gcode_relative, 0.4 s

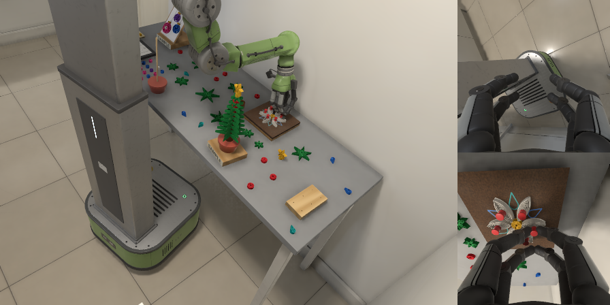R 381 -389 836, -6 -26 -96, 98 -21 0, 4, tips 18 -9 146, 18 11 146, -18 7 144, -18 -5 144. L -29 273 600, -33 -26 -91, 54 74 -41, 50, tips 18 33 147, 18 -33 147, -18 -33 147, -18 33 147. Base. Camera -597 -743 1630, 60 34 -73, 61 -78 13

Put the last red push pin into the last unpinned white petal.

T1 G91 G1 X0.4 Y-0.1 Z-6.4 A0.0 B0.0 C0.0 S0.0
T2 G91 G1 X0.0 Y0.0 Z0.0 A0.0 B0.0 C0.0 S50.2
